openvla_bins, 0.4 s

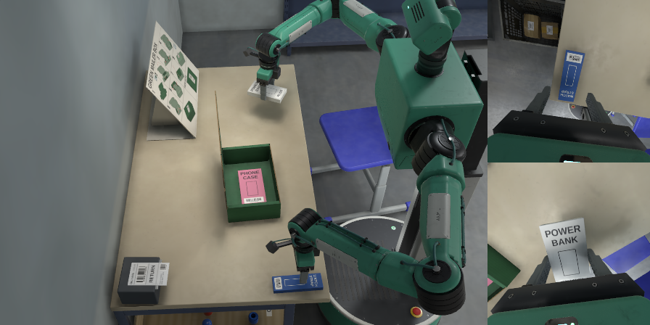R 91 -275 2026, 2 68 74, 41 -68 61, 71. L 166 304 1532, 3 67 74, -7 -74 67, 73. Base. Camera 1441, -3 -68 -74

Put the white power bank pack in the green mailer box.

115 192 73 128 110 108 158 128 128 128 128 128 128 169 128 128 128
